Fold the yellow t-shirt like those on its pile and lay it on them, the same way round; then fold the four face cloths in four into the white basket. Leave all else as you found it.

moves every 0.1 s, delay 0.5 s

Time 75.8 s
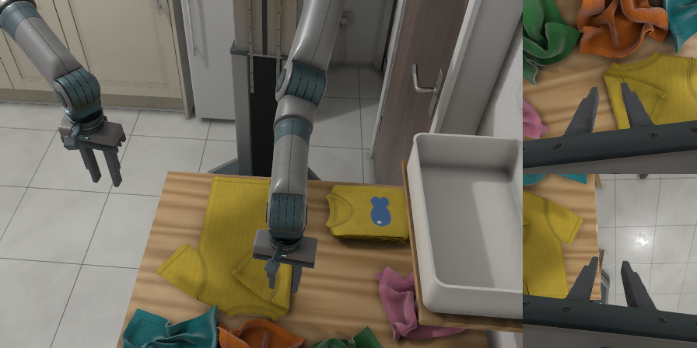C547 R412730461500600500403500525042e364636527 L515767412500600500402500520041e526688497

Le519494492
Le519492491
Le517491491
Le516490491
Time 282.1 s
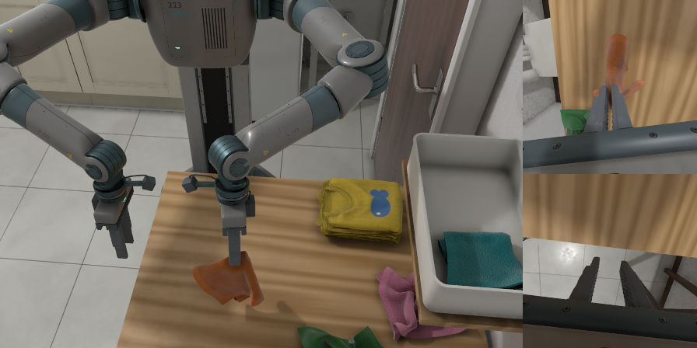C547 R420763436499599487492487401037e355663487 L487745415499598479487521597007e555664481

L495501498504478504500
L495501498504478504500
L495502498503478504500e486504496
L495502498503478504500
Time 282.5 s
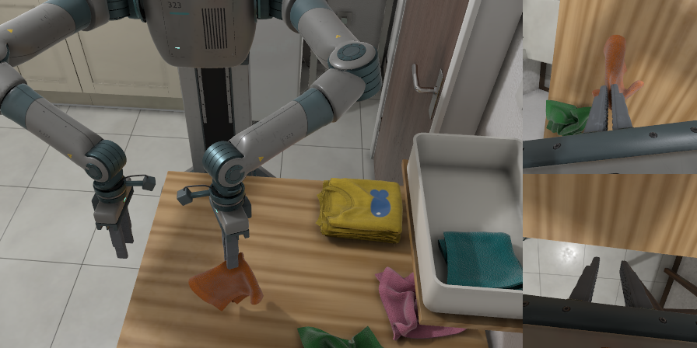C547 R420763436499599487492487401037e355663487 L485746414500598483463516591007e551665480

L495502498502477503500
L494502498502476503500
L494502498501476502500
L495502497501475502500
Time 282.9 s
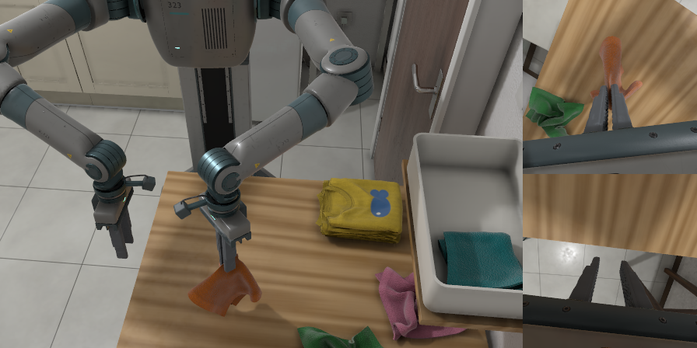C547 R420763436499599487492487401037e355663487 L484747412500599487441510580007e547666478

L495502498500475502500
L495503498500475503500
L495503499500476503500e489503497
L496504498501475503500
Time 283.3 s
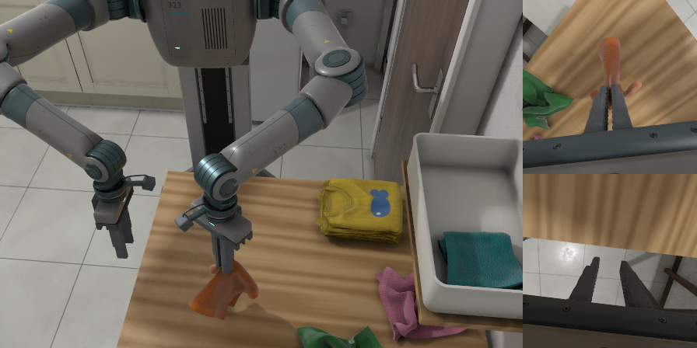C547 R420763436499599487492487401037e355663487 L482748411499599490422506563007e544667478

L497504499501475502500
L497505501500476502500
L497508505498483502500
L498509509496491502500
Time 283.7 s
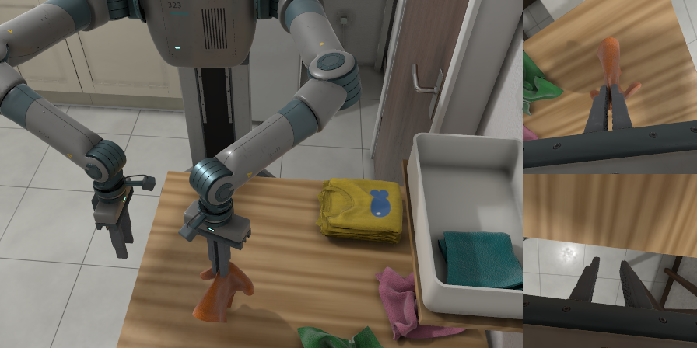C547 R420763436499599487492487401037e355663487 L480749410499600490408503539007e541668477

L500507509496496501500
L501503506497499501500
hold
hold
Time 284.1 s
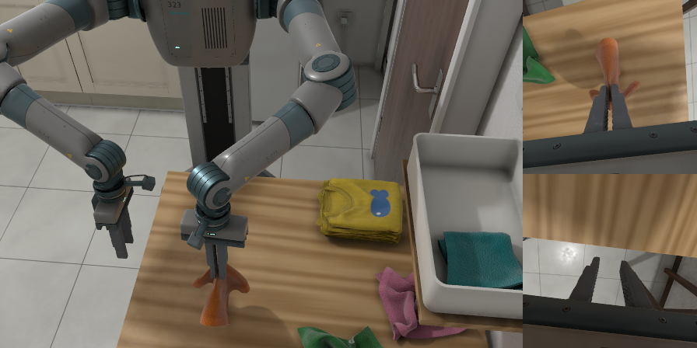C547 R420763436499599487492487401037e355662487 L479751410499600491401501513007e538669476

hold
hold
hold
hold
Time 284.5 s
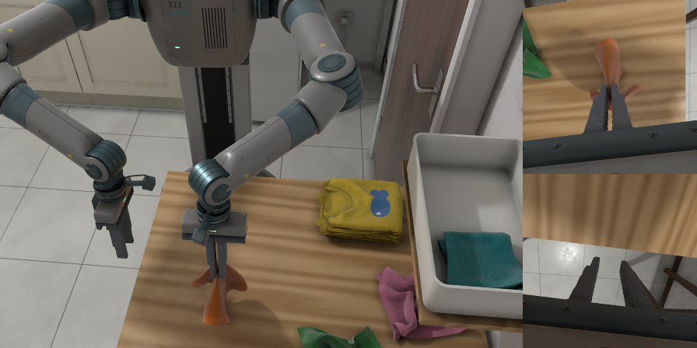C547 R420763436499599487492487401037e355662487 L478753412499599487400500508007e541669477

hold
L502505509497499500500
L503512518495499500500e515499504
L504517526493499500500
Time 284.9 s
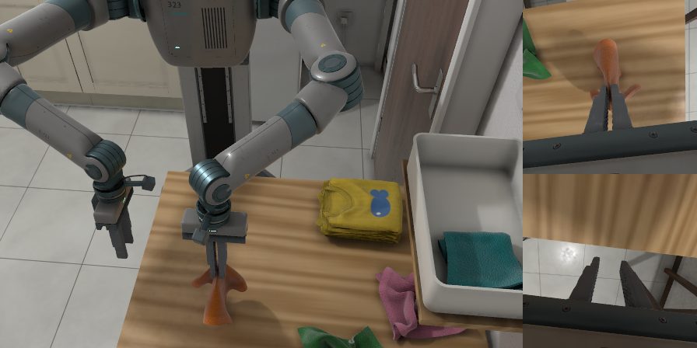C547 R420763436499599487492487401037e355662487 L478753412498599486400499508007e542669477

L505519529492500501500
L503519529492500501500
L503520528491500501500
L502520527491500501500
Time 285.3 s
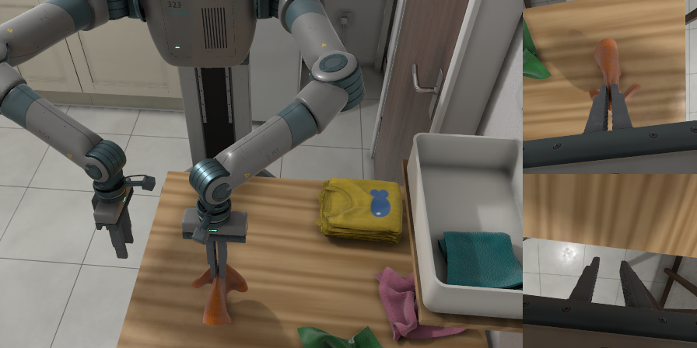C547 R420763436499599487492487401037e355662487 L478754413499599485400500508007e542669477

L503520527491500501500
L503520527492500501500e512509503
L503519527492499501500e509510502
L502520527492500501500e508511502
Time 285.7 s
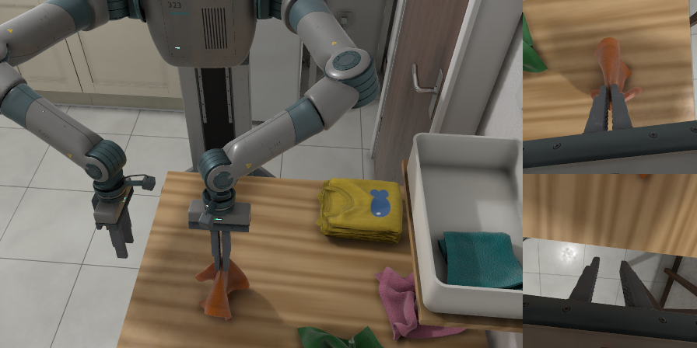C547 R420763436499599487492487401037e355663487 L479761421498597476400500508007e550669479

L502520527492500501500
L503521527492500501500
L503519526491499501500
L502519526491499501500
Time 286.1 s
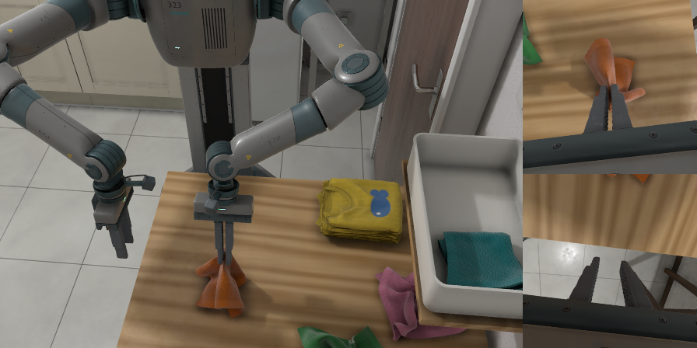C547 R420763436499599487492487401037e355663487 L480767430497594466400500508007e555671480

L502518525492500501500
L501516523493500501500
L502516522493500501500
L502515521493500501500e499523502
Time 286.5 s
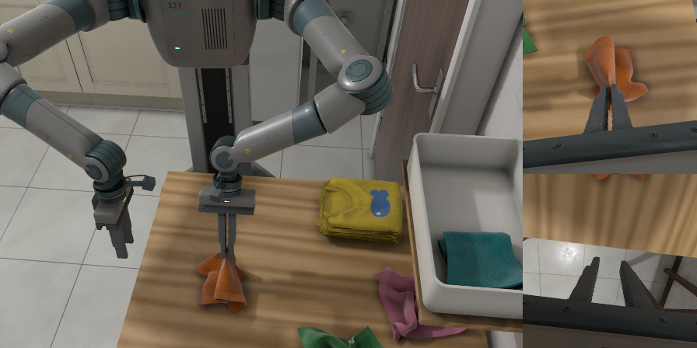C547 R420763436499599487492487401037e355663487 L481774438496591458400500508007e558675481

L502515520493500500500e499521501
L502513520494500500500e497519501
L502513520494500500500
L502511520495500501500
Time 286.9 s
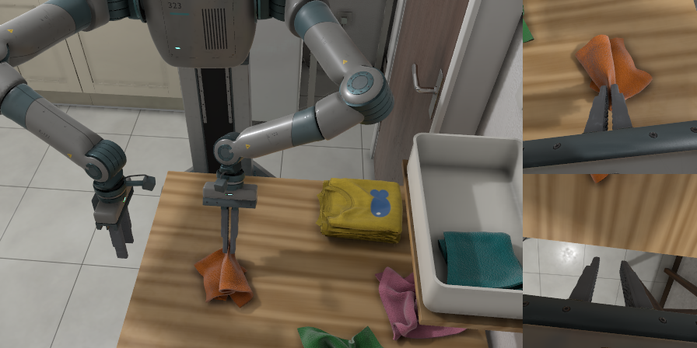C547 R420763436499599487492487401037e355663487 L481780446496586450400500508007e560682482

L502510521496500501500
L502509522497500501500
L502509521497500500500
L502507516e497511501
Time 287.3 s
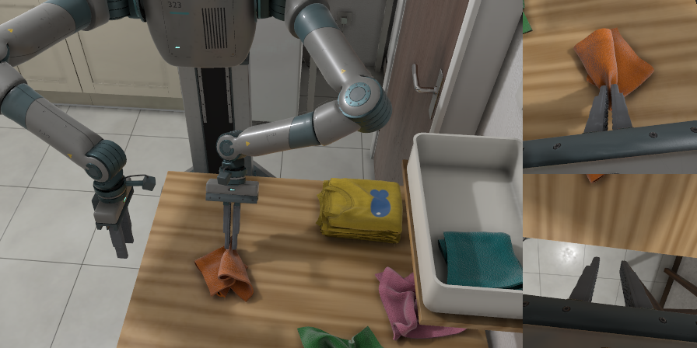C547 R420763436499599487492487401037e355663487 L482785452495582444400500508007e560689482

hold
L501504506
hold
hold
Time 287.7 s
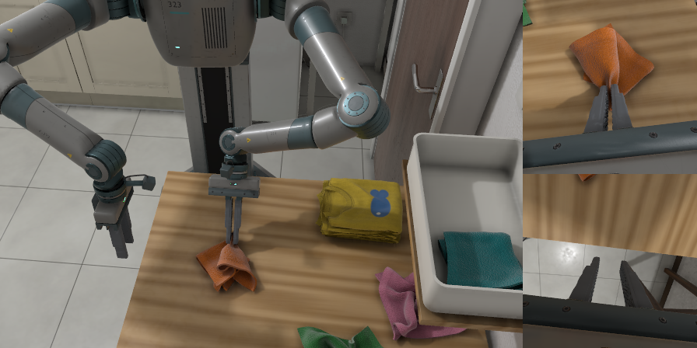C547 R420763436499599487492487401037e355663487 L482788458494579439400499508007e560696483

hold
R513501500501507499500
R525504498502514499500
R535507498503520498500
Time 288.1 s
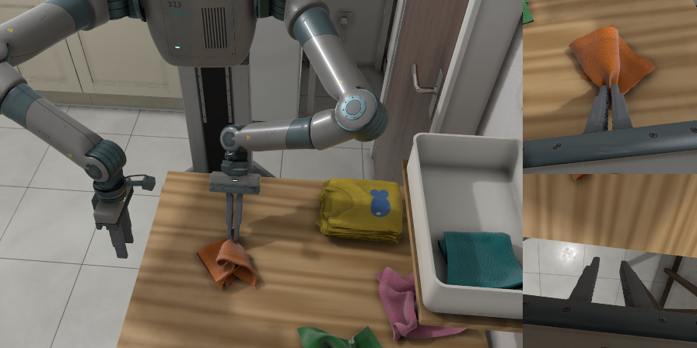C547 R420763436499599487492487401037e355663487 L482788461494578437400500508007e559698484

R538508498503522498500
R537508499503523498500
R536508500503523497503e534511487
R536509501504523497500e535510488
R536510501504523497500
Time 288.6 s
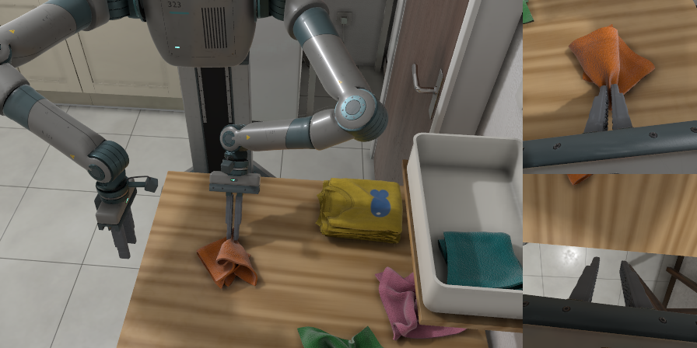C547 R423764435499599488486488402037e358663486 L482788461495577437400500508007e559699484

R535511502503522498500
R534512503502521499500
R533512504502519499500
R532512505502518499500
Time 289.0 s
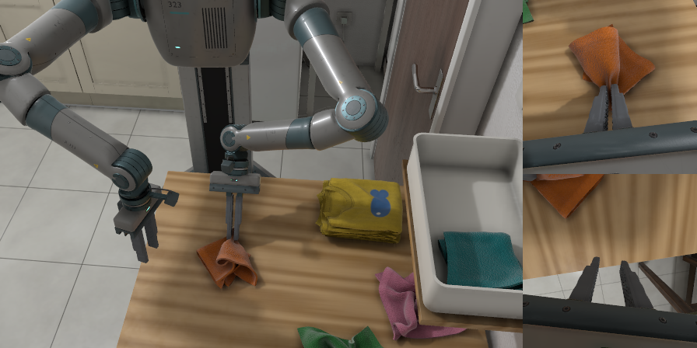C547 R435767435499600492461492408037e369667481 L482788461494578437400500508007e559699484

R532514506502518499500
R531515508502518499500e532512495
R531516509502519499500e531513496
R528515509502518499500
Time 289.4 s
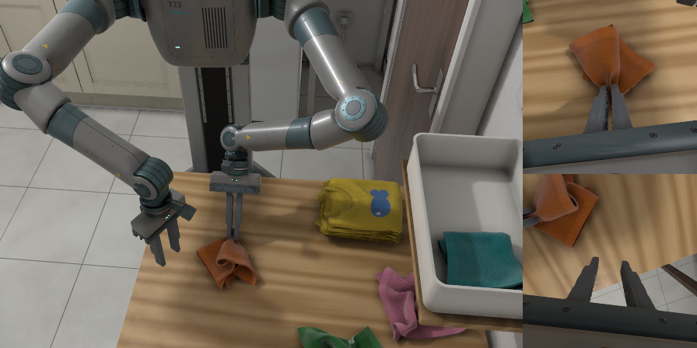C547 R446771435499600496440496420040e379670478 L482788461494578437400500508007e559698484

R521511507501513499500
hold
hold
hold
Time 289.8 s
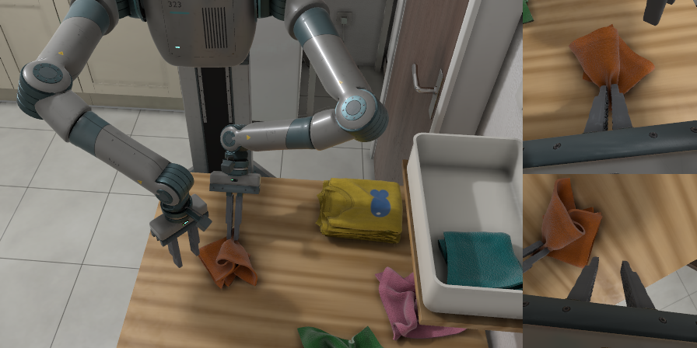C547 R457775437500600499424499435040e389674477 L482789461494578437400500508007e559699484

hold
R505509504
R510518506500501500500
R514523508
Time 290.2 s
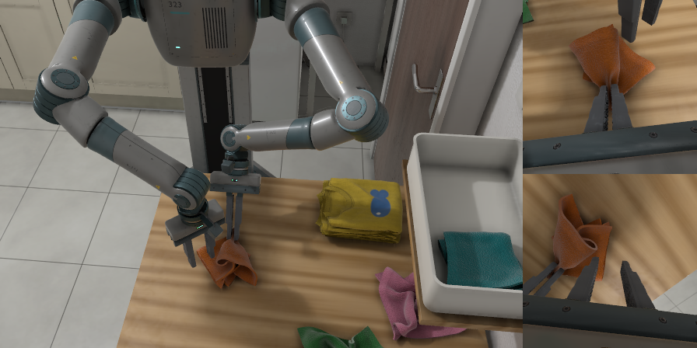C547 R464779439500600500415500448040e396677476 L482788461494578437400500508007e559699484

R514521508500502500500
R513515507
R512511508
R510507507
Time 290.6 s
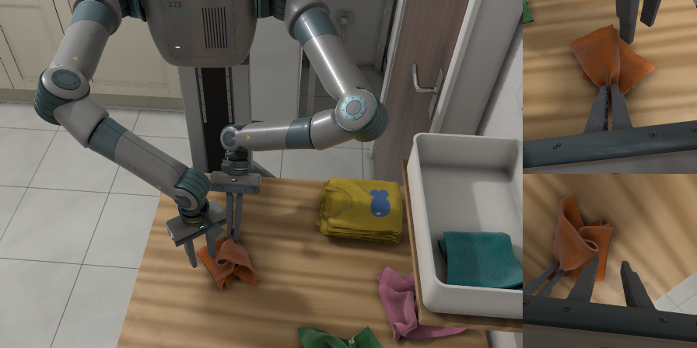C547 R465781439500600500415500448040e396677476 L482788461494578437400500508007e559698484

R508506506
R506506504
R505507504
R503507503
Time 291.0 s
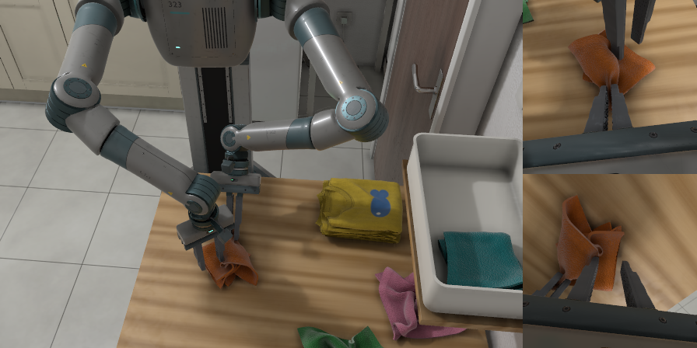C547 R470787442500600500414500450040e400682476 L482788461494578437400500508007e559698484

R502508503
hold
R501507503500499500493
Re506503500
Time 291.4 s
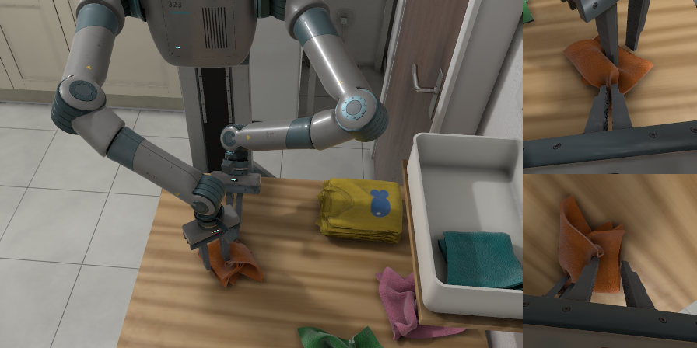C547 R473789443500600500413500450040e403684476 L482788461494578437400500508007e559698484

R500505502
hold
R499504502500500501493
hold
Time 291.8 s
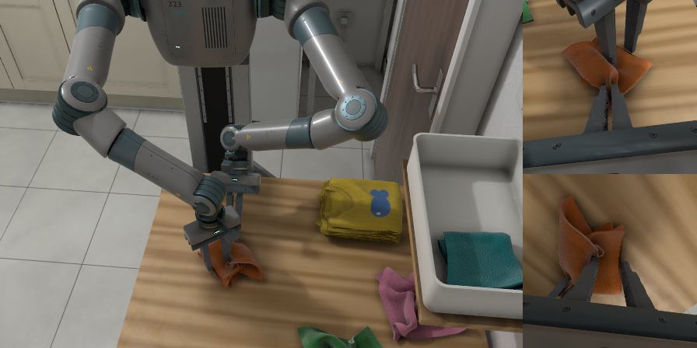C547 R473790443501600500413501450039e403685476 L482788461494578437400500508007e559698484

R499502501
hold
R499502501500500501493
hold
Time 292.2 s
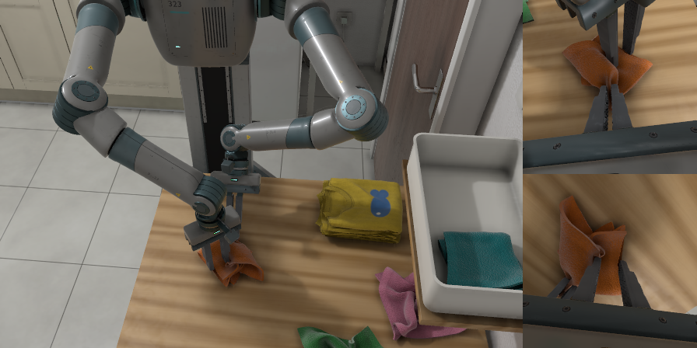C547 R473791444501600500414501449025e404685476 L482788461494578437400500508007e559698484

hold
hold
R499502501500500500494
hold
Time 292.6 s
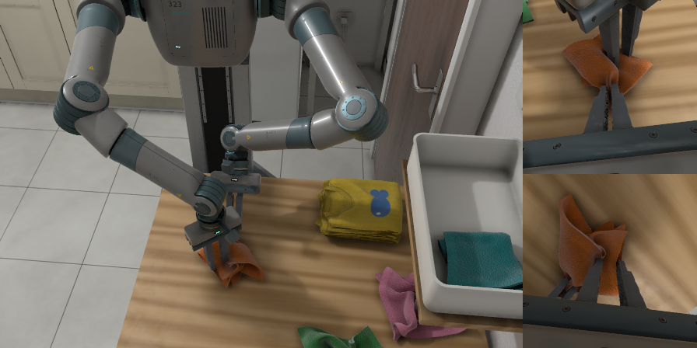C547 R473791444501600500414501449019e404685476 L482788461494578437400500508007e559698484

R499501501500500500494
hold
hold
hold
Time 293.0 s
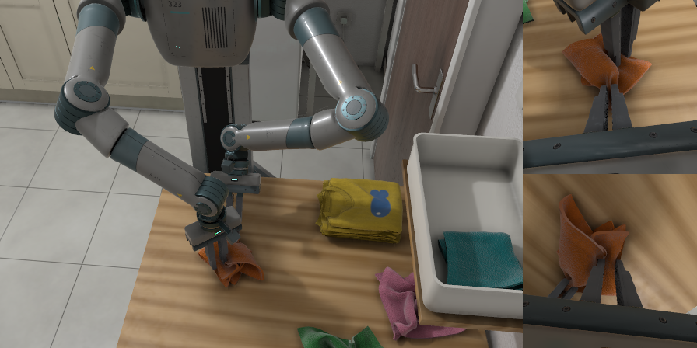C547 R473791444500600500414500449013e405685476 L482788461494578437400500508007e559698484

hold
hold
hold
hold
hold
hold
hold
R499502501
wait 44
R498494500
R497487499
R496480499
R495477499500500500495
R495475499
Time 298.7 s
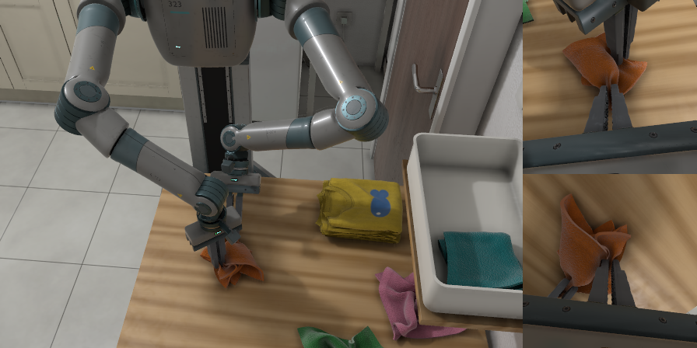C547 R473791444500600500414500449006e405685476 L482788461494578437400500508007e559698484

R496477499
R497483499
hold
hold
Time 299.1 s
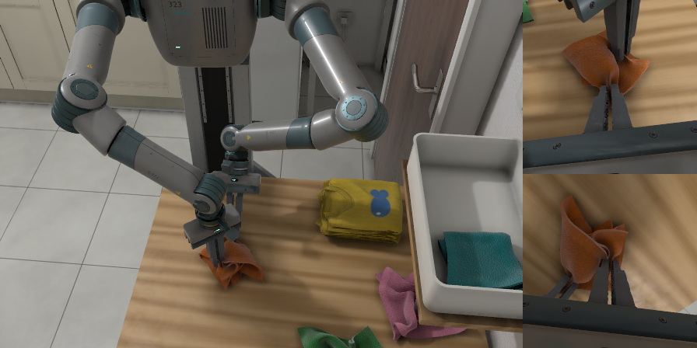C547 R473788443500600500414500449004e404683476 L482789461494578437400500508007e559698484

hold
hold
hold
L500503502502499500506
